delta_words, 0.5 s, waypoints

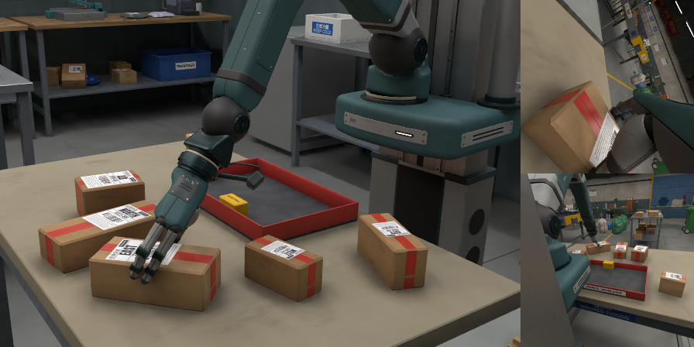R -149 440 894, -38 92 10, -28 -1 -96, 96, tips 11 -9 123, 22 103 125, 4 103 126. Base. Camera 1358, 0 32 95, 100 -1 0

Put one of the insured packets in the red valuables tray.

R left 2 up 2 tipaway 1 ccw 3 tipleft 3 close 6t505508501i499493501m500494500 B500500500
